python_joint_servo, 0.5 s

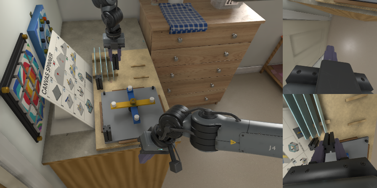R joints 68 49 -119 105 -47 -25 54, 327 -269 976, 0 0 -100, -100 7 0, 30. L joints -26 40 -26 115 -7 -56 -37, 293 250 965, 37 -1 -93, -93 0 -37, 0. Torso joints 785. Base. Camera 373 506 1572, -16 -65 -74, -98 19 4
right.servo_j([1.181, 0.856, -2.078, 1.838, -0.828, -0.443, 0.948])
right.gripper.move(0.030)
left.servo_j([-0.451, 0.702, -0.459, 2.016, -0.118, -0.979, -0.654])
left.gripper.move(0.000)
torso.move(0.785)
base.move(0.000, 0.000, 0.000)

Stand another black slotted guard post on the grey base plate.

right.servo_j([1.213, 0.590, -1.988, 1.672, -0.976, -0.356, 1.055])
right.gripper.move(0.000)
left.servo_j([-0.450, 0.702, -0.461, 2.013, -0.116, -0.977, -0.655])
torso.move(0.786)
